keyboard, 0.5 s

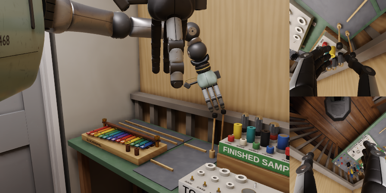R 45 65 457, 0 100 0, -1 0 100, 126, tips 0 -75 145, 23 74 147, 0 74 147, -23 74 147. L 285 293 1041, 34 94 -6, 17 0 98, 36, tips 0 27 145, 23 -26 147, 0 -26 146, -23 -26 147. Base. Camera 531, -1 24 97, 100 3 0

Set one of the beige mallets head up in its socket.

L> a2 f11 w2
